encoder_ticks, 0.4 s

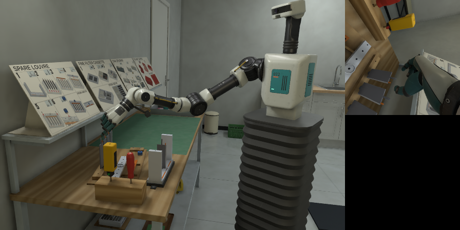R joints 42 34 61 29 -56 -59, 626 -576 208, 28 -56 -78, 88 47 -2, 33, tips 15 13 124, 15 80 126, 7 44 75, -10 40 66, -22 39 59. Torso joints 449. Base. Camera 1312 431 580, -73 -64 -23, -66 75 2
2529,2432,2739,2379,1410,1374,33,15,13,124,15,80,126,7,44,75,-10,40,66,-22,39,59,449,0,0,2048

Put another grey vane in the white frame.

2590,2460,2616,2542,1443,1156,34,15,14,124,16,81,125,7,44,75,-10,40,66,-22,40,59,449,0,0,2048
